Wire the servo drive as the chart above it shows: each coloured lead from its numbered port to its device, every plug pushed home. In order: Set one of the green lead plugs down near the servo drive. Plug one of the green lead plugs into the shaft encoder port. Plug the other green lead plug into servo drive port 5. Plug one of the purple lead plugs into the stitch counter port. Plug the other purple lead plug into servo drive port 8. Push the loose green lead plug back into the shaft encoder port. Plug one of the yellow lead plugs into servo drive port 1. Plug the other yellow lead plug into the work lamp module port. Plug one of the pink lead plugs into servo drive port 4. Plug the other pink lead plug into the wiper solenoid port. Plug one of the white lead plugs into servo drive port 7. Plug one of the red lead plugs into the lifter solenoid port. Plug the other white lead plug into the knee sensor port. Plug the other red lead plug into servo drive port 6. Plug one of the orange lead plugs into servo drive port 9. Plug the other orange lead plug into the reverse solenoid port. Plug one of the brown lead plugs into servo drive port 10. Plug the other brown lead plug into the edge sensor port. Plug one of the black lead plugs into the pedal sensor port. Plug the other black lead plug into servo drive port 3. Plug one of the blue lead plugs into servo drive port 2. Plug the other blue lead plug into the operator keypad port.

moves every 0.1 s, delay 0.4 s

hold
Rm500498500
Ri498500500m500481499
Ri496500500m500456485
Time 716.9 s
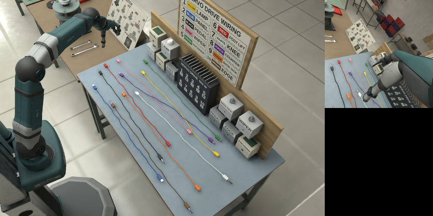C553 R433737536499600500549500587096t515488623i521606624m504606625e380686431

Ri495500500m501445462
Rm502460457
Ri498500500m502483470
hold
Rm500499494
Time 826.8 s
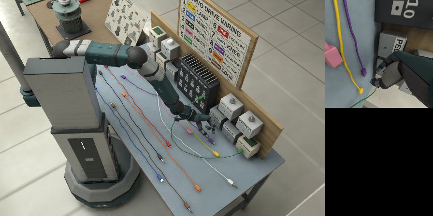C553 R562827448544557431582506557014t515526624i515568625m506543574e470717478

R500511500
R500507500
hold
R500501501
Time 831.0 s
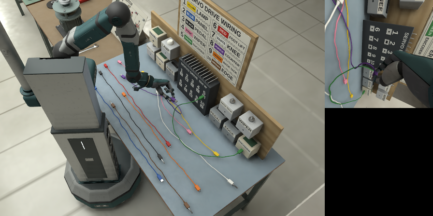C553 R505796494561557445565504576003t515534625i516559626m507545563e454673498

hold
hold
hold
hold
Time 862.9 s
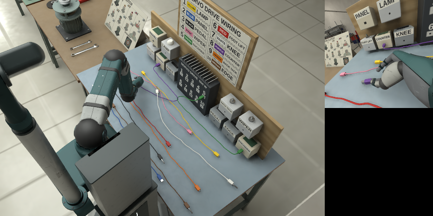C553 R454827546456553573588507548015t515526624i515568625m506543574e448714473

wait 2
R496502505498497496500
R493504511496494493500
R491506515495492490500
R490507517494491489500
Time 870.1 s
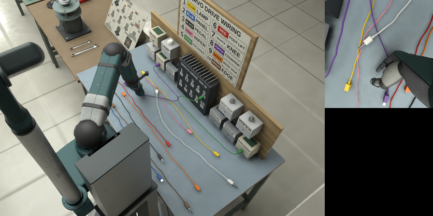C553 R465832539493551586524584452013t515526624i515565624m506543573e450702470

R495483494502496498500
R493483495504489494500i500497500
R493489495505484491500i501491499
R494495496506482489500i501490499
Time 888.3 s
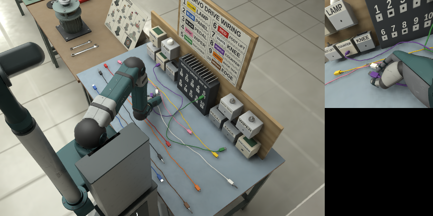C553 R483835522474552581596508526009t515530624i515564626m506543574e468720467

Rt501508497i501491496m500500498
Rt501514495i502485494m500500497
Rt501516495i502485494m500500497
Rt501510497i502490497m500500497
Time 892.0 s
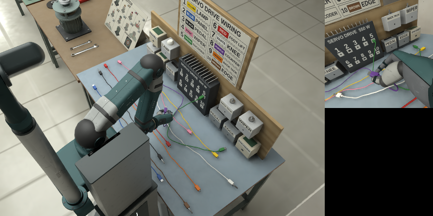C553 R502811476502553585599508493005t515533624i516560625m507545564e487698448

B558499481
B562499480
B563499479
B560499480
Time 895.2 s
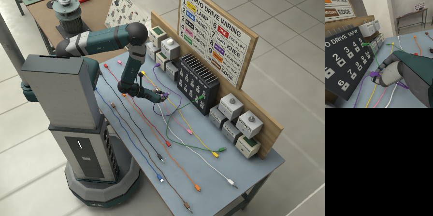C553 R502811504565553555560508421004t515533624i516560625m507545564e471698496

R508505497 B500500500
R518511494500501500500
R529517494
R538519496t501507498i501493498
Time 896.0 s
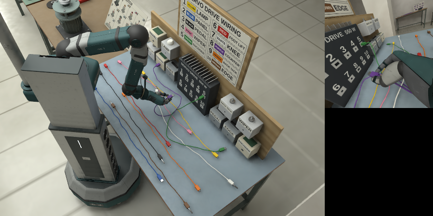C553 R511817502565553554560508420005t515533624i516560625m507545564e472703495

R510502503t501514496i502485495
Rt501511497i502487496
Rt500506499i501492498
R500499500t500505499i501494498
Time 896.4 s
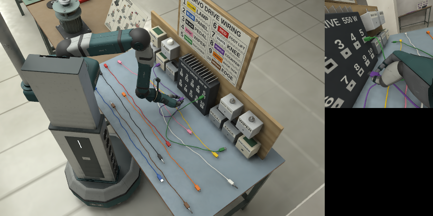C553 R526822505564553556562508422004t516534624i516560625m507545563e474707497

hold
Rm500500501
hold
hold
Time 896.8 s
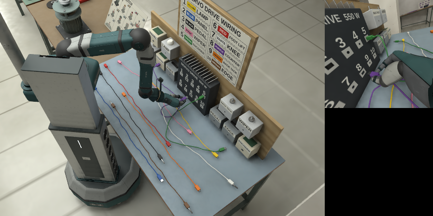C553 R528822505563553556562508422004t515533624i516560625m507545563e474706498

R503500502499499500500
R507500504497498501500
R509500506497497501500
R509500506
R508500505499499500500
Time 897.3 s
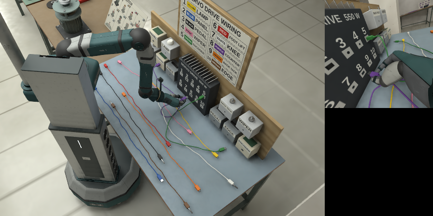C553 R528822506563554556563508422005t515533624i516560625m507545563e474706498

R507500505500499500500
R506500504500499500500
R505499503
hold
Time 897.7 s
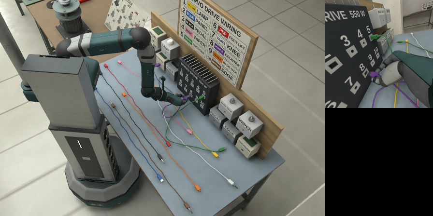C553 R532822508561556557565506424005t515533624i516560625m507545563e473706499

Rt502508497i501493498
Rt502510497i501491498
Rt502511497i501490497m500500499
Rt502512496i502488496
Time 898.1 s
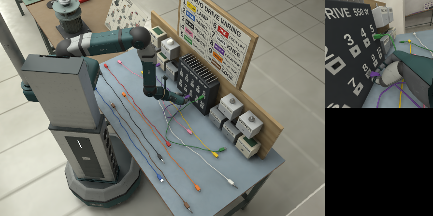C553 R534822509560556557566506425004t515533624i516559625m507545563e473706500

Rt502514496i502486495
Rt503518494i503483493
Rt504526489i505475488
Rt504527488i505474487
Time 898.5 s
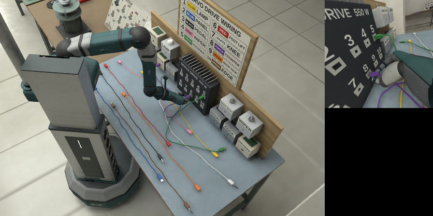C553 R534822509560556557566506425003t515533624i516559625m507545563e473706500

Rt504528488i505474488
R500500502
R502500503500499500500
R504500504
R505500506
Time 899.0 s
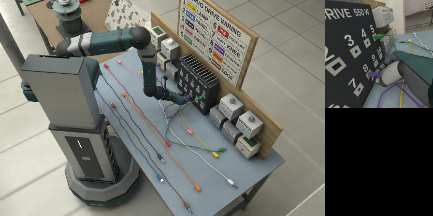C553 R534822509560556557566506425002t515534624i516559625m507545563e473706500

R506501506499499500500
R506500506499498500500
R507500507
R508500508
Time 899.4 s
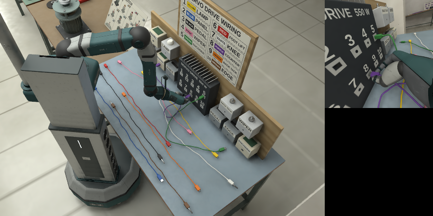C553 R534822510560556557566506425002t515535624i516559625m507545563e473706500

R509501509t504527489i505472487
R509501509500499500500
R510500509
R510500509
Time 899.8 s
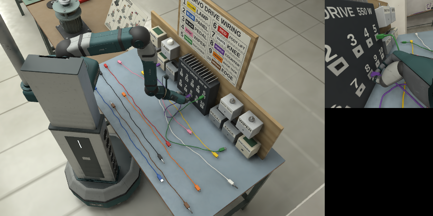C553 R536822511559557558567506426002t514535623i516559625m507545563e473706501

R509500508500499499500
hold
hold
R504501503t503514496i502485495
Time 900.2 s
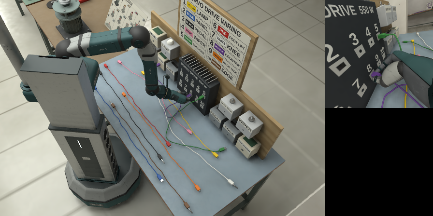C553 R536822511558557558567506426002t512534623i516559625m507545563e473706501

R500500500500500499500t501500500i500499500
R499500500t500498500i500502500
R498500499500500500500t500496500i500504500
R492495494500501500500t501494500i500506500m500500502
R485489488500503500500t502494500i500506499m500499507
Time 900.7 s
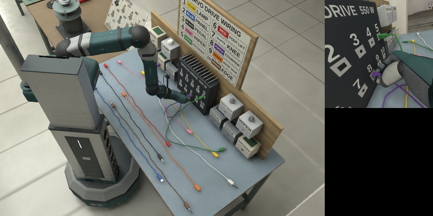C553 R536822511559557558567506426004t512533624i516560625m507545563e473706501

R480485482500504500500t502497501i499503500m500499505
R477483478500505500500t502499500m499500506
R475478474500506500500m499500506
R474471467501508500500t501500500
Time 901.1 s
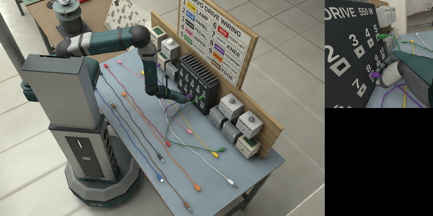C553 R533820509560557557566506425013t513527624i516566625m507544565e473703499

R481464459501510499500m500500502
R491460452501511499500m500500501
R504464446500512500500
R515473442500512500500
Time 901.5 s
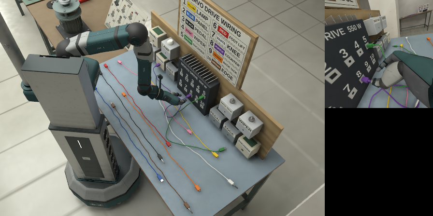C553 R524812499564557552560506420014t514527624i515568626m506543572e469693492

R526485441501511499500
R534494441501510499500
R537499442500509500500
R538503442500508500500
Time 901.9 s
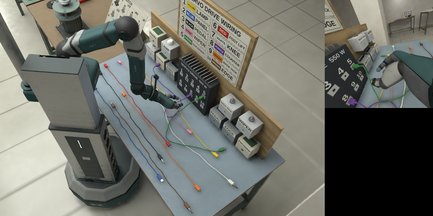C553 R522796477572556541546506411014t515526624i515568626m506543573e459679481

R537514445500507499500
R536527450500506499500
R534542459500504500500
R530551469500503500500
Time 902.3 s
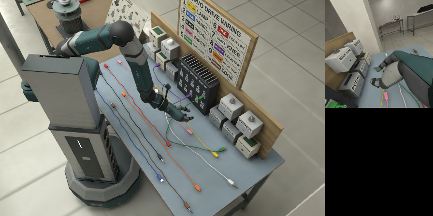C553 R537794453578554531533507406014t515526624i515568626m506543574e459683472

R525552479500502499500
R521547487500501499500
R515536493
R510525497500500500500
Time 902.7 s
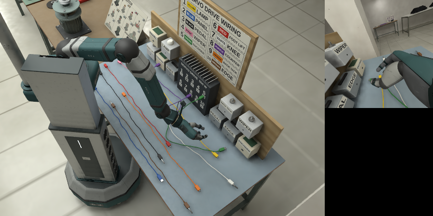C553 R553807434580554526526508404014t515526624i515568626m506543574e465705464

R505513499
hold
hold
hold
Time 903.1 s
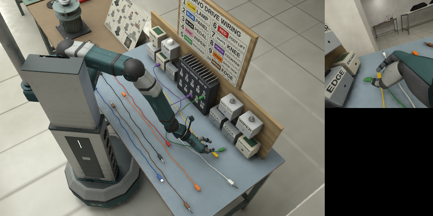C553 R562825429581553526526508404014t515526624i515568626m506543574e468724463

hold
hold
hold
R506503501
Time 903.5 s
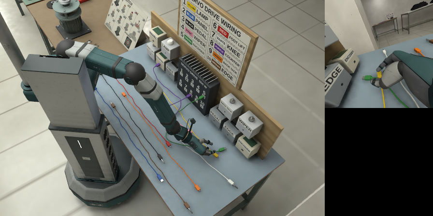C553 R562827429581553526526508404014t515526624i515568626m506543574e468725463

R512505501500499500500
R516508501
R518510501500499500500
R517511502500499500500
R515511502500499500500
R511511501
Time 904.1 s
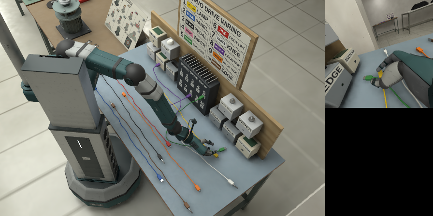C553 R567829430580553527527508404014t515526624i515568626m506543574e468730464

R506510499
R502507499
R500507500500500500500m500501501
hold
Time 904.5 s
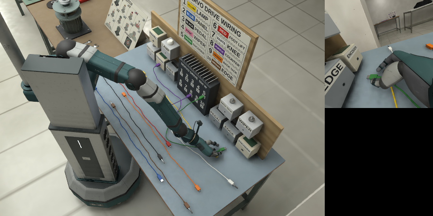C553 R573833431580553528528508404014t515526624i515568626m506543574e468740466

hold
Rm501501502
hold
R499506503
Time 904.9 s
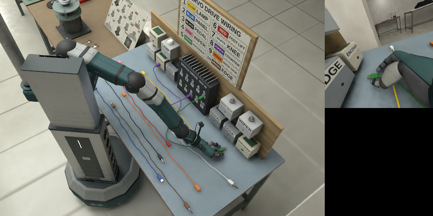C553 R574834430580553528529507404014t515526624i515567626m506543573e467743466

Rm500502502
hold
hold
Rt500502500i500497500
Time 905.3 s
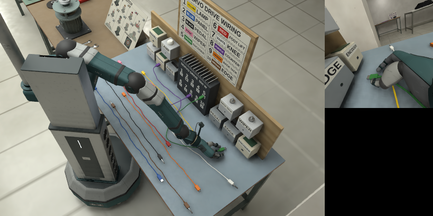C553 R574834430580553528529506404014t515526624i515567626m506543574e467743466

Rt500505500i500494500m501500500
hold
Rt500504500i500494500
Rt500504500i501494500
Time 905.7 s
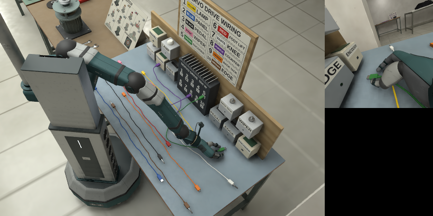C553 R574834429580553528529507404014t515527624i515567626m506544575e467743466

Rt500504500i501494500
Rt501503499i501495498
Rt501509497i501490496m500500498
Rt501515495i502486494m500500497
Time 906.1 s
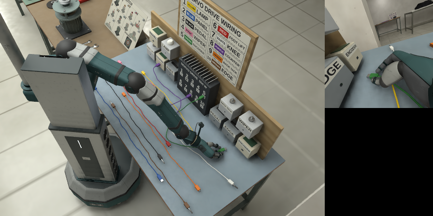C553 R574835429580553528529507404006t515531624i515561626m506544574e467743466

Rt502516495i503486495m500500497
Rt502516495i503485495m500500497
Rt502516495m500500497
hold
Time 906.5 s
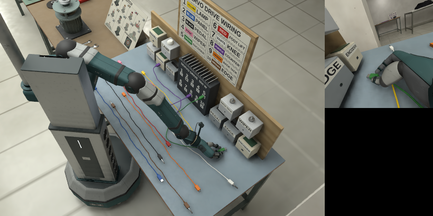C553 R574835429580553528529507404004t515532624i516558625m506544573e467743466

Rm501500497
hold
hold
R499502502m500500497
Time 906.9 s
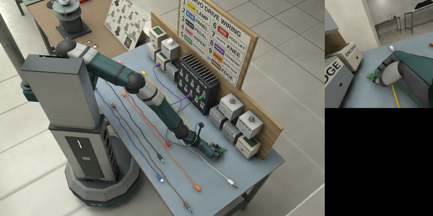C553 R574835429580553528529507404004t515532624i517558626m506545570e467743466

R500498500
R502497502
R504497505t503515495i501486494m500500497
R506499508500499499500t502510497i500491497
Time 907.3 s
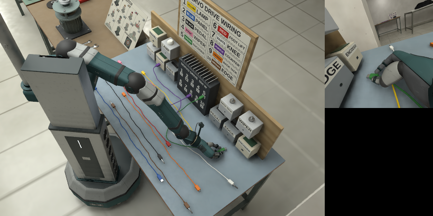C553 R574835430580553528529507404004t515532624i517557626m506545568e467743466

R507501508500499500500t502507498i500494498m500500497
R506502506500499500500
hold
R500501501t500507498m500500501
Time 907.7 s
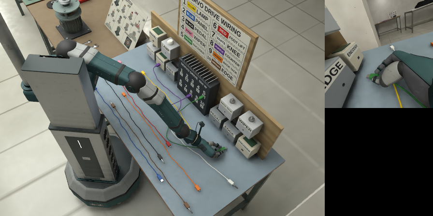C553 R575834431580553529529508405004t516533624i516558625m506545565e468743467

hold
hold
hold
hold
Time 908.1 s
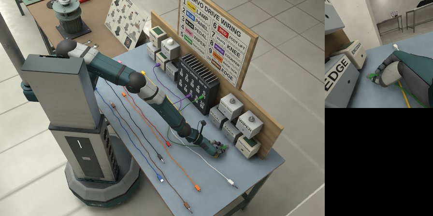C553 R577834433580553530530508405005t516532624i516559626m506545563e468744468

Rt500505499i501495499
Rt500501500i500499500
Rt500498500i500501500
Rt500497500i499503500
Rt500496500i499504500
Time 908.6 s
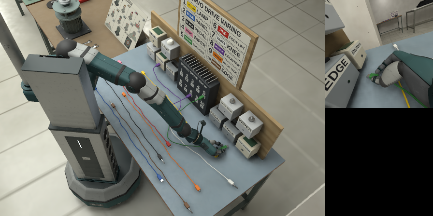C553 R577835433580553530530508405005t516532624i516559626m506545564e468745468

hold
Rt500501500i500504500m500498503
Rt499501500i500502499m500499504
Rm500497505
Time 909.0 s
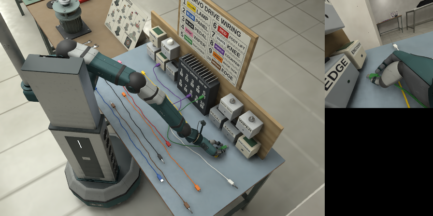C553 R577835433580553530530508405010t516529624i515561626m506545564e468745468

Rm500498504
R500500500m500499504
R501502500
R501503500m500500502
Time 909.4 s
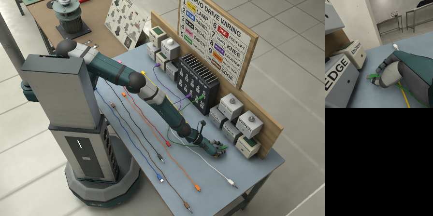C553 R577835433580553530530508405010t516529624i515564625m506543568e468745468

R501503501m500501502
R501503501
Rm500501502
Rm500502502
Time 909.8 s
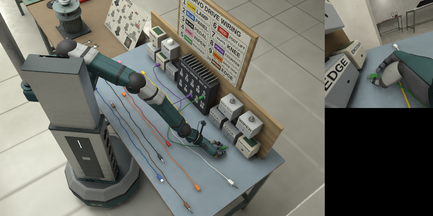C553 R578835433580553530530508405010t515529624i515565625m506542572e468746468

Rm500502502
Rm500502502
hold
hold
